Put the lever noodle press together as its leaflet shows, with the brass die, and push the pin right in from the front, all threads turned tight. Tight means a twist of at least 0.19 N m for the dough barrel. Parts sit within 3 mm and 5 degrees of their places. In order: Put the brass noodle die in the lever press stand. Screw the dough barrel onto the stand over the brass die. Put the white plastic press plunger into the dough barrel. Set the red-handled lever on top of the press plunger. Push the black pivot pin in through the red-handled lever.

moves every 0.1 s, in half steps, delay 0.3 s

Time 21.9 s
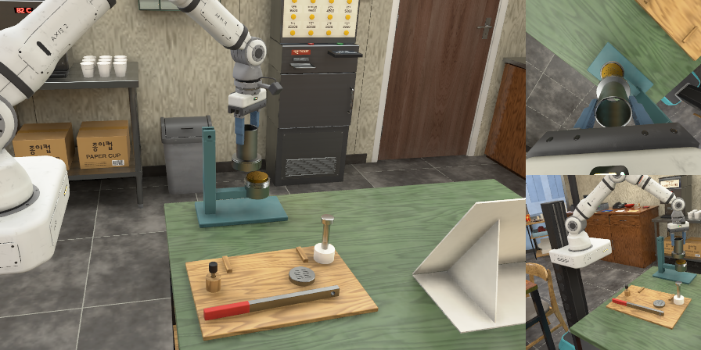C525 R498621561502600499447500415055e438512511

R501516498
R502508496
R505500494
R510496493
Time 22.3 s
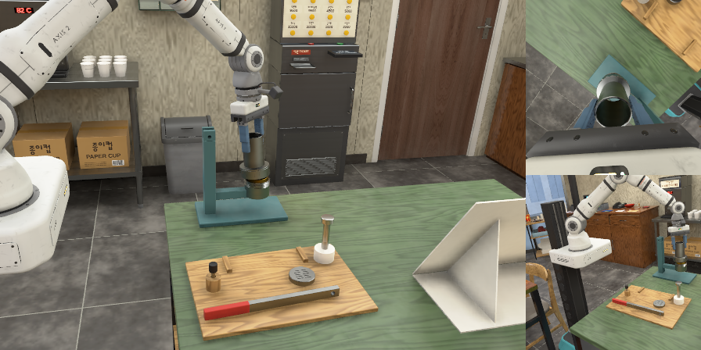C525 R501626559510599494447500415055e439514512

R510496493
R508498493502500505500
R508500493507500510500
R509502491507500512500
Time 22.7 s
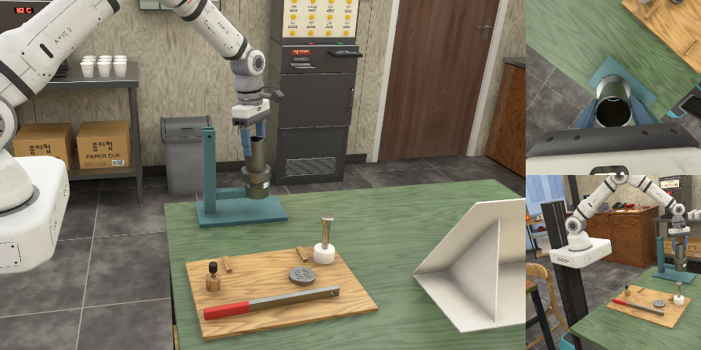C525 R503628558510599494447500415055e440515512

R508504493507500512500
R502504496
R498502499501500503500
hold
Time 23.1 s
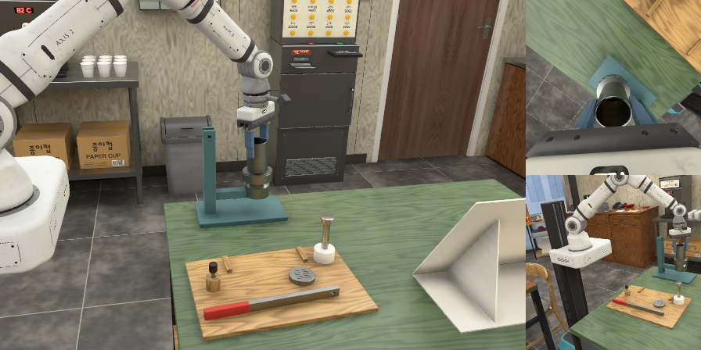C525 R504629557504600498447500415055e443517511

hold
R496498498500546500500
R496498498502590501500
R496498498502614501500
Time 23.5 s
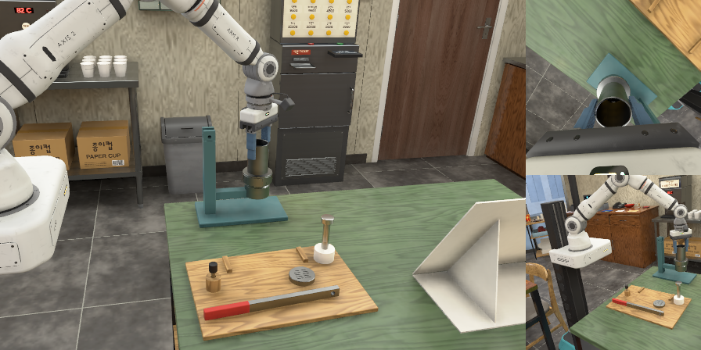C525 R505629557500600500447500415055e444518510

R498498499502616501500
R498498499500618500500
R498498499501618498500
R498498499501616498500
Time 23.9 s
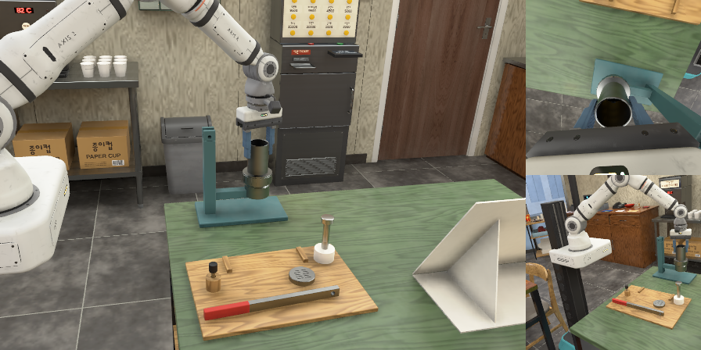C525 R505630557500600500409500459055e444518510

R498498499501614498500
R500498500501616498500
R500498500501616498500
R501498498501616498500
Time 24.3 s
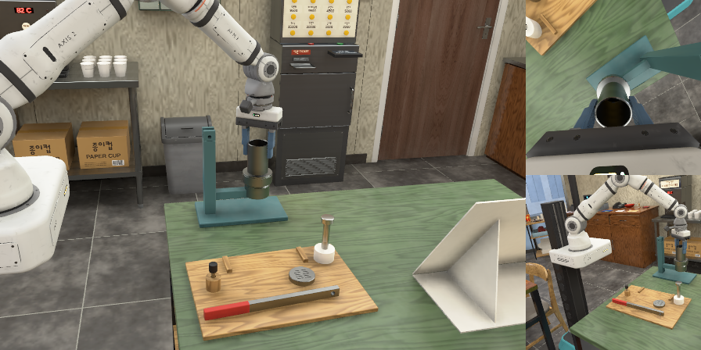C525 R504630557499600500408499539055e444518510

R501498498499616497500
R501498498499616497500
R501498498499616497500
R501498498499616497500
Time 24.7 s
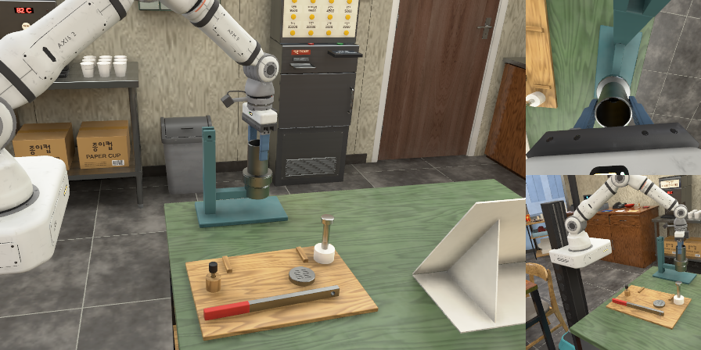C525 R504630557499600500465500594055e444518510

R501498498499616497500
R499498497498614499500
R500498496498614499500
R500498496500616500500
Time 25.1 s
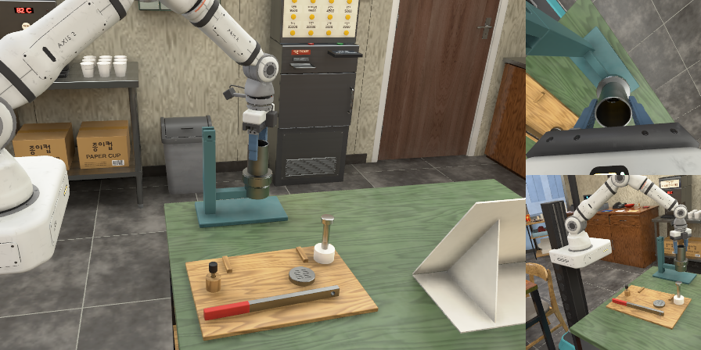C525 R504630557499600500544500590055e444518510

R500498496500616500500
R500498496500616500500
R500498496500616500500
R499498497500616500500
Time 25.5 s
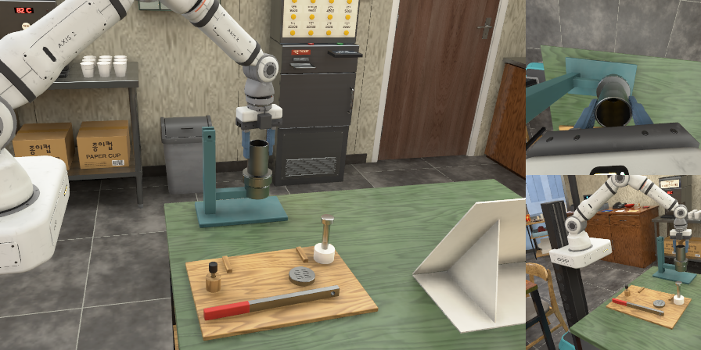C525 R505630557500600500595500530055e444518510

R499498497500608500500
R497498496500570500500
R497498496498530499500
hold
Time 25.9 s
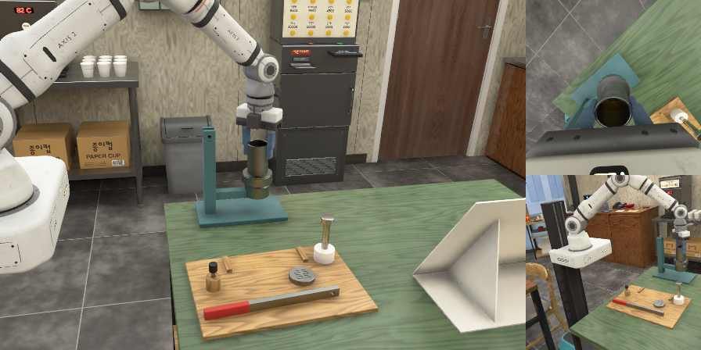C525 R505630557500600500588501452055e444518510

hold
hold
R498494499500500500500
hold
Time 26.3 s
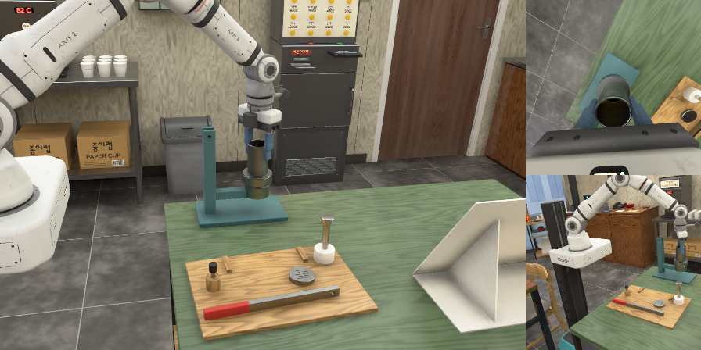C525 R505630557499600500574501433055e444518510

hold
hold
R498498499500498500510
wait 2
R500500500500500500500
R500502500500484500500
R499502497500442500500
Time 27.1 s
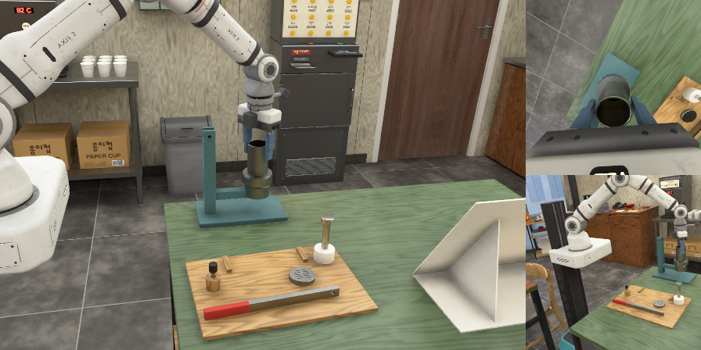C525 R505630557500600500575501434065e444518510

R497502496500406500500
R499502497500390500500
R500500500500388500500
R500500500500386500500
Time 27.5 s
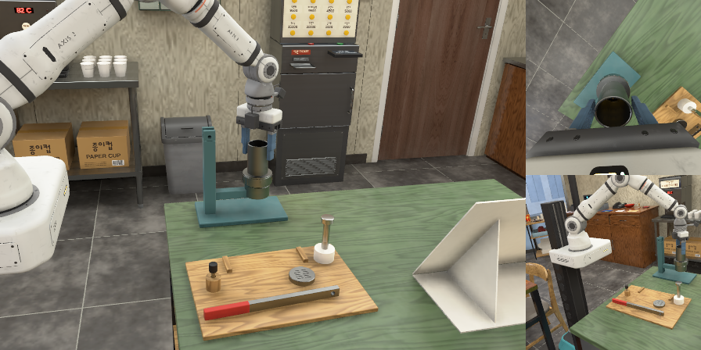C525 R504630557499600500589501454065e444518510

R500500500500386500500
R500500500500388500500
R500500500500388500500
R500498500500388500500
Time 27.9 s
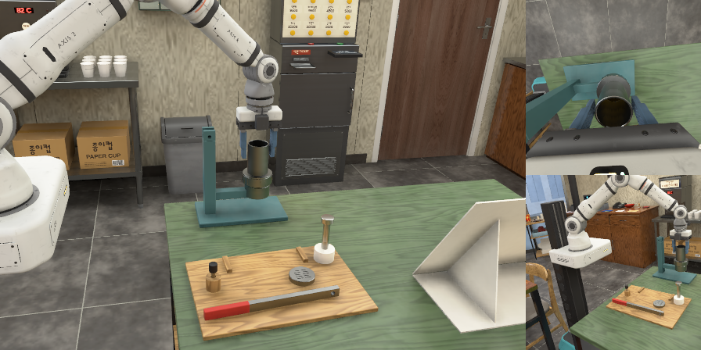C525 R504630557500600500595500531065e444518510

R500498500500388500500
R500498500500388500500
R500500500500388500500
R498500499500388500500
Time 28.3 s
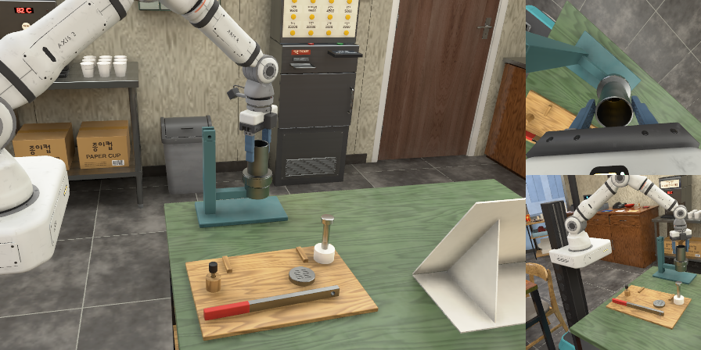C525 R504630557500600500546500589065e444518510

R498500499498388499500
R500500500498388499500
R500500500499386502500
R500500500499386502500
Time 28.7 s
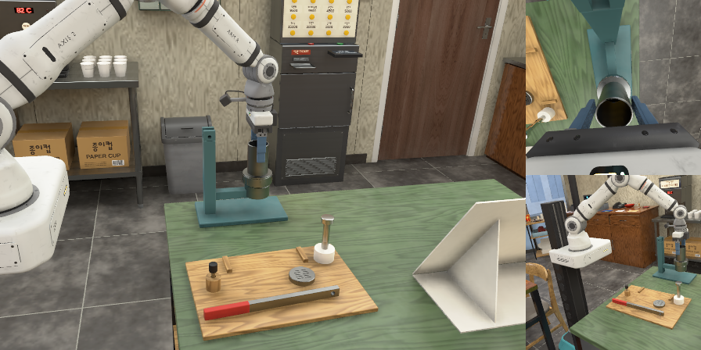C525 R504630557500600501469499595065e444518510

R500498500500388500500
R500498500500388500500
R500500500500388500500
R500500500500388500500
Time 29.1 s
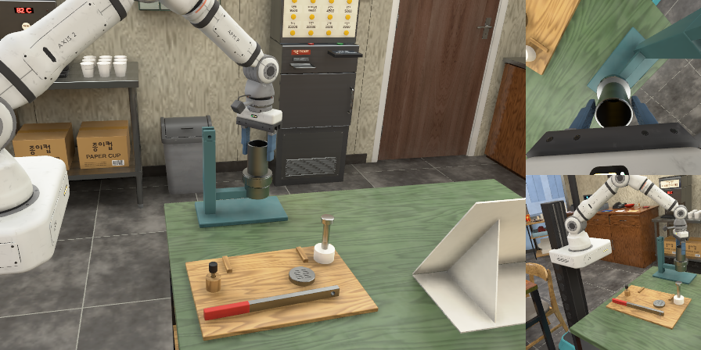C525 R505630557499600500411499545065e445519510

R498500499500388500500
R498498499500388500500
R500500500500388500500
R500500500500388500500
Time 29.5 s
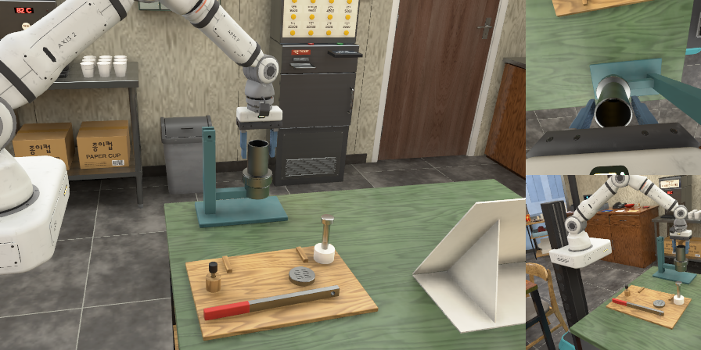C525 R505630557500600500405500469065e445519510

R500500500500386500500
R500498500500386500500
R500498500500388500500
R500500500500388500500
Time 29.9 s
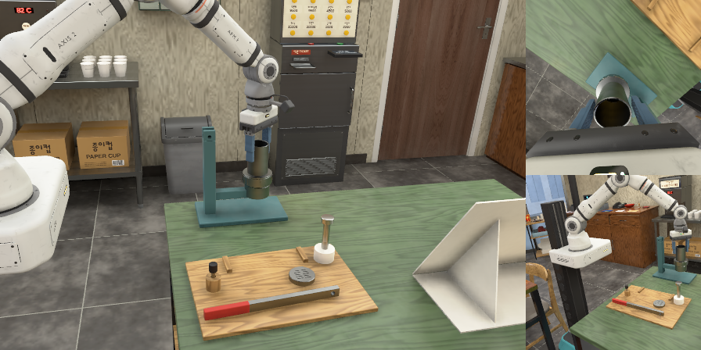C525 R504630557499600500455500411065e444518510

R500500500500404500500
R500500500500444500500
hold
R498500499500498500500
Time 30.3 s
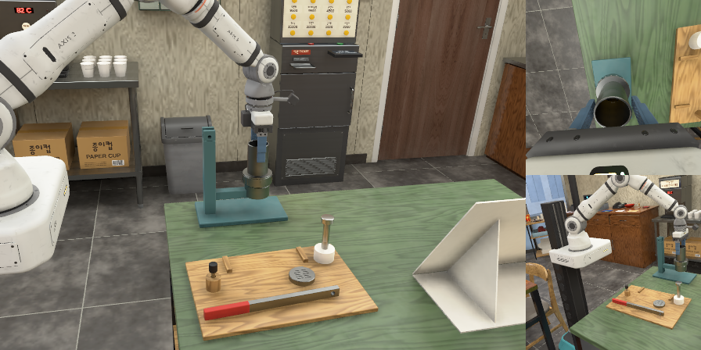C525 R505630557500600500531500405065e444518510

hold
R500498500500500500460
R500498500500500500460
R500500500500500500460
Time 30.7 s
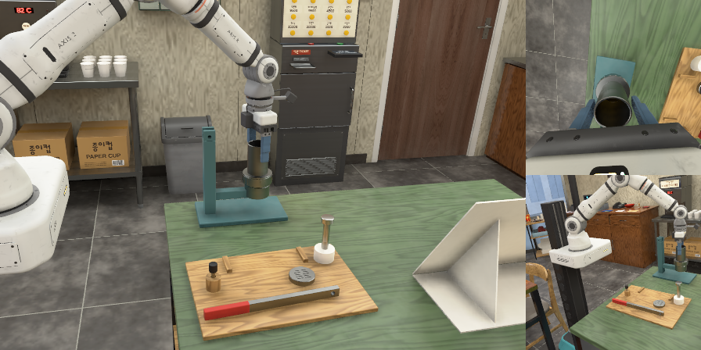C525 R504630557500600500545500411065e444518510

R500500500500500500460
R501500498500500500490
R501500498500500500490
R501500498500504500490
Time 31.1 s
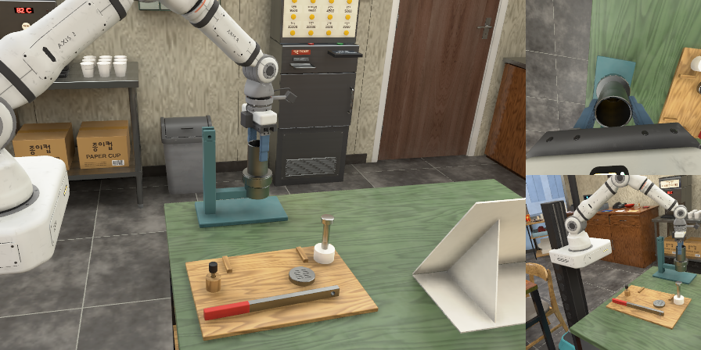C525 R504630557500600500545500411055e444518510

R501500498500536500500
R501500498500578500500
R501500498500606500500
R501500498500612500500
R501500498500614500500
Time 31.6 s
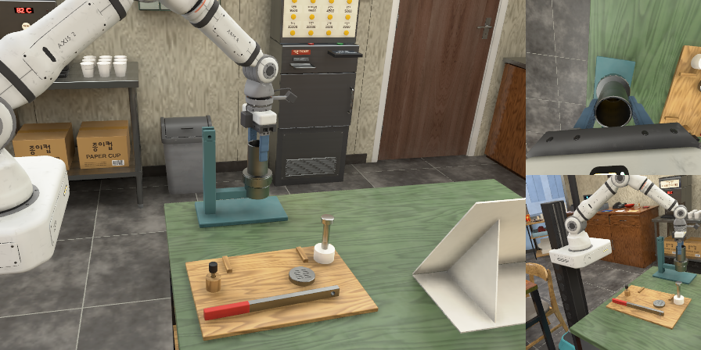C525 R504630557500600500538500407055e444518510

R501500498500614500500
R502500496500614500500
R500500496500614500500
R500500496500614500500
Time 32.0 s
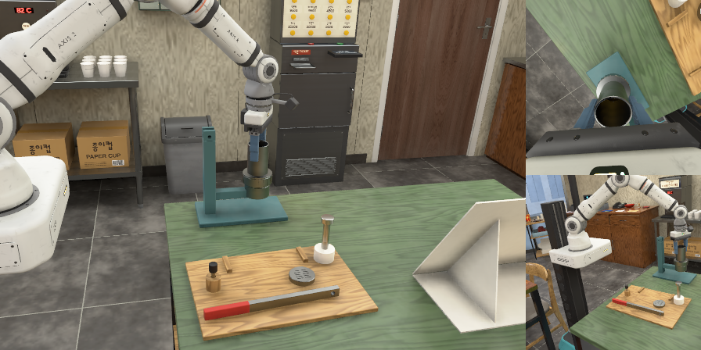C525 R504630557499600500465500406055e444519510

R500500496500614500500
R500500496500614500500
R500500496500614500500
R500500496500614500500
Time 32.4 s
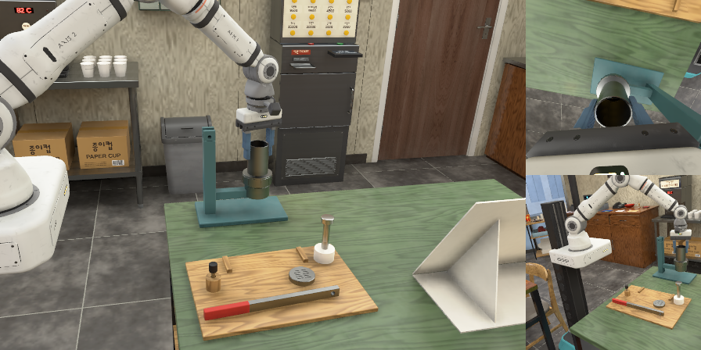C525 R504630557499600500409500459055e444519510

R498500495500614500500
R497500496500614500500
R497500496500614500500
R497500496500614500500
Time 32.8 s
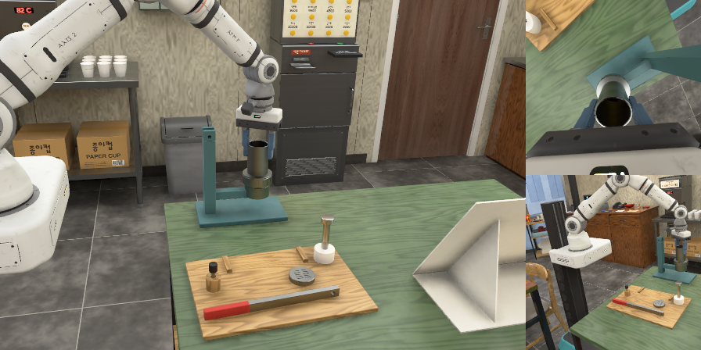C525 R505631557500600500407499536055e445519510

R497500496500614500500
R497500496500614500500
R497500496500614500500
R497500496500614500500
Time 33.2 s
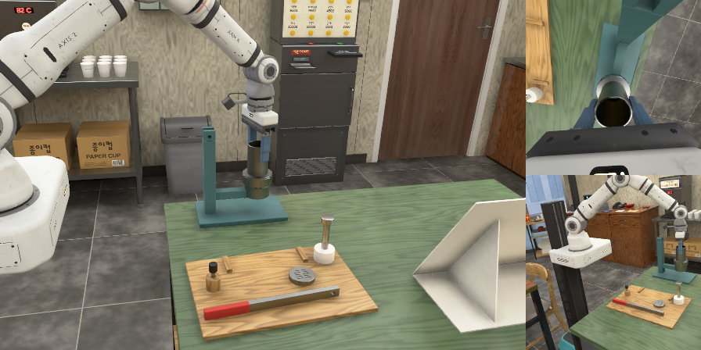C525 R505631557500600500459499591055e445519510

R496500498500614500500
R496500498500614500500
R498500499500614500500
R498500499500614500500
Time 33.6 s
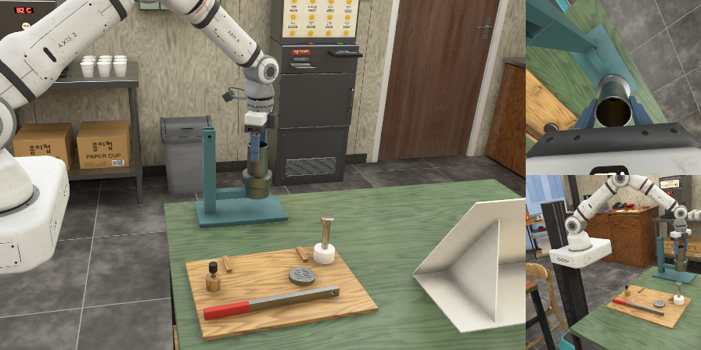C525 R505631557500600500536500593055e445519510

R498500499500612500500
R498500499500612500500
R498500499500612500500
R498500499500612500500
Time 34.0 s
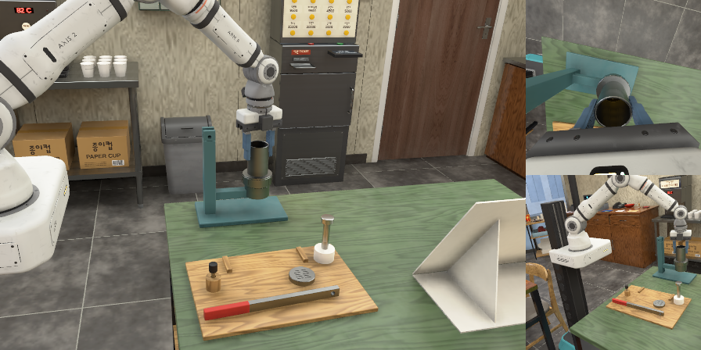C525 R505631557500600500592500540055e445519510

R498500499500610500500
R498500499500578500500
R499500497500536500500
hold
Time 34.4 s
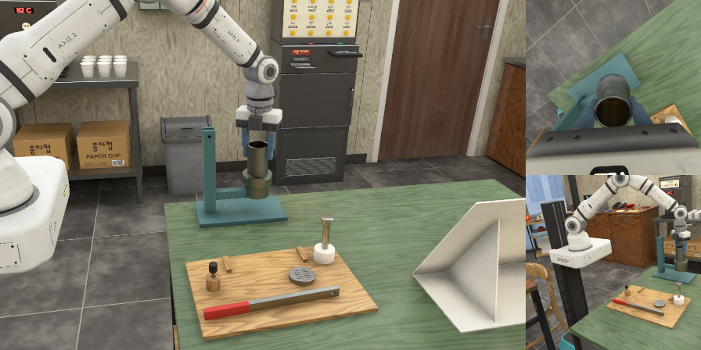C525 R505631557500600500593501463055e445519510

hold
R501500498500498500510
hold
hold
